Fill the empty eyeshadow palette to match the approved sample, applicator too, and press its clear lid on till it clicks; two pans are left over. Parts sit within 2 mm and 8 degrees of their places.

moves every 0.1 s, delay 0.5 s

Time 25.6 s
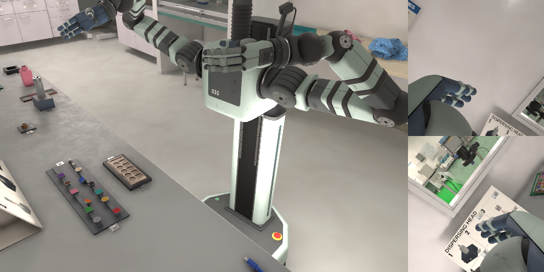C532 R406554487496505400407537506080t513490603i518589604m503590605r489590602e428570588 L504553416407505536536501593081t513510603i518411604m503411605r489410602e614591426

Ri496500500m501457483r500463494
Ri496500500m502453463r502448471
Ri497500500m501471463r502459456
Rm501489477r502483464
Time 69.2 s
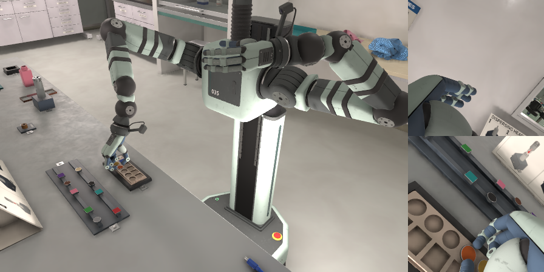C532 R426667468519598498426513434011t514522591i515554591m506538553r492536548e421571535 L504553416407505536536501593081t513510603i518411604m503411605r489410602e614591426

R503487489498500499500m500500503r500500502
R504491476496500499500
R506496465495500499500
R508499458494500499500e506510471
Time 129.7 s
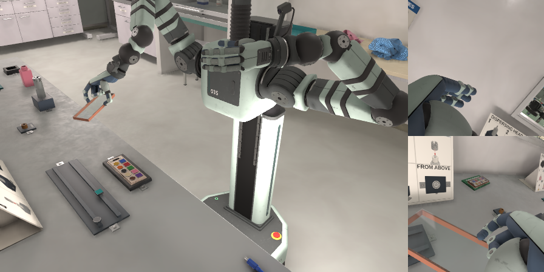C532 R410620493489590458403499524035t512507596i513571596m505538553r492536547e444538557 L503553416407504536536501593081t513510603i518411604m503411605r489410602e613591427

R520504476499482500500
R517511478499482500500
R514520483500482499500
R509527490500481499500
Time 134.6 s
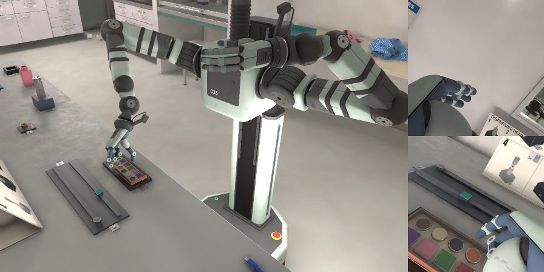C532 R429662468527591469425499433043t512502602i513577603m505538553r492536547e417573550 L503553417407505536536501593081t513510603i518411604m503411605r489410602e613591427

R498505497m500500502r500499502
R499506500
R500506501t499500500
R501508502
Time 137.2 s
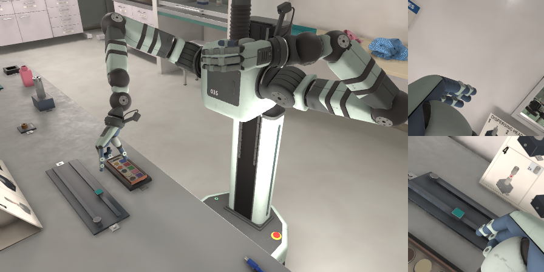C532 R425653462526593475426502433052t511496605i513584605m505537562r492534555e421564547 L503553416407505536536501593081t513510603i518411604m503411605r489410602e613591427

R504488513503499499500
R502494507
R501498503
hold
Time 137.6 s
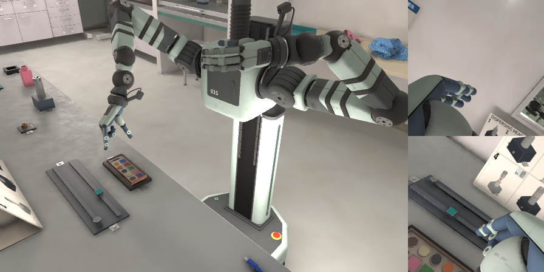C532 R429640473527594481426508434054t512494605i513584605m505537562r492534555e426556559 L503553417407504536536501593081t513510603i518411604m503411605r489410602e613591427

hold
hold
hold
hold
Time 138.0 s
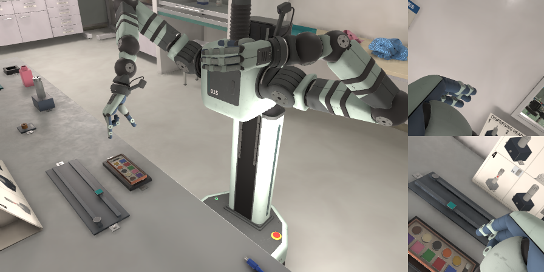C532 R430636478528595484426511433054t513494605i513584605m505537562r492534555e428555563 L503553416407505536536501593081t513510603i518411604m503411605r489410602e613591427

hold
hold
hold
hold
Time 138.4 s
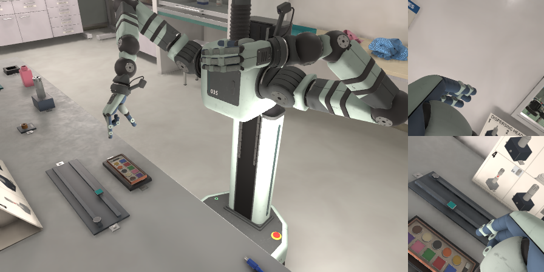C532 R430636478528595484426511433054t513494605i513584605m505537562r492534555e428554563 L503553416407505536536501593081t513510603i518411604m503411605r489410602e613591427

hold
hold
hold
hold
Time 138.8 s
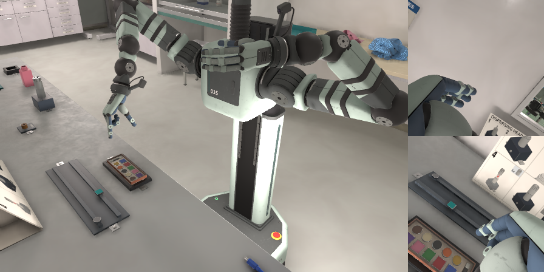C532 R430636478528595484426511433054t513494605i513584605m505537562r492534555e428554563 L503553417407505536536501593081t513510603i518411604m503411605r489410602e613591427

done
